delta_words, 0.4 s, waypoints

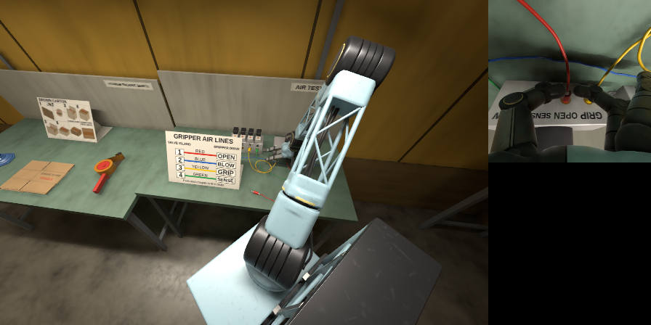R 266 850 793, -3 90 43, -100 -6 5, 12, tips 0 -18 157, 30 119 161, 0 17 159, -30 119 162. Base. Camera 1710, 0 75 66, 100 0 0

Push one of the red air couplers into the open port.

R left 1 up 5 near 1 tipaway 0 open 5t500496502i500505496m500502500r500506495 B500500500
